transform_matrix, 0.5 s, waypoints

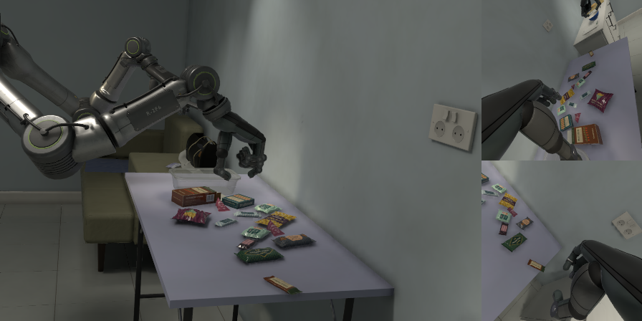R 733 -554 301, 4 -13 -99, 97 23 1, 28, tips 19 24 134, 19 88 132, 7 52 87, -12 48 78, -25 46 70. L 680 204 348, 17 4 -98, -67 74 -9, 114, tips 18 13 147, 25 -124 148, 5 -124 149, -15 -125 145, -33 -123 122. Camera 357 -1719 613, 30 93 -21, 95 -29 9
right matrix: -0.223 0.974 0.039 0.733 0.965 0.226 -0.132 -0.554 -0.138 0.009 -0.990 0.301; gripper: 0.028; thumb: 0.019 0.024 0.134; index: 0.019 0.088 0.132; middle: 0.007 0.052 0.087; ring: -0.012 0.048 0.078; little: -0.025 0.046 0.070
left matrix: -0.726 -0.667 0.170 0.680 -0.671 0.740 0.039 0.204 -0.152 -0.085 -0.985 0.348; gripper: 0.114; thumb: 0.018 0.013 0.147; index: 0.025 -0.124 0.148; middle: 0.005 -0.124 0.149; ring: -0.015 -0.125 0.145; little: -0.033 -0.123 0.122

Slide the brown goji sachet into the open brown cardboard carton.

right matrix: -0.331 0.940 0.079 0.832 0.918 0.340 -0.203 -0.525 -0.218 0.005 -0.976 0.297; gripper: 0.033; thumb: 0.019 0.021 0.131; index: 0.019 0.091 0.132; middle: 0.007 0.052 0.089; little: -0.025 0.046 0.071
left matrix: -0.924 -0.285 0.255 0.703 -0.297 0.955 -0.010 0.150 -0.240 -0.085 -0.967 0.368
